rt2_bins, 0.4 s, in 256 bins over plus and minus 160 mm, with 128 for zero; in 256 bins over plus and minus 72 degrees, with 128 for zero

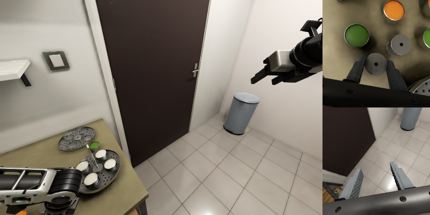R 469 -416 406, 69 -18 -70, -26 -97 0, 57. L 314 306 38, 1 50 -87, 100 0 1, 43. Base. Camera 129 -12 541, 84 -12 -53, -14 -99 0

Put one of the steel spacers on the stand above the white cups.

0 128 128 128 128 128 128 123 129 128 139 128 128 128 178 128 128 128
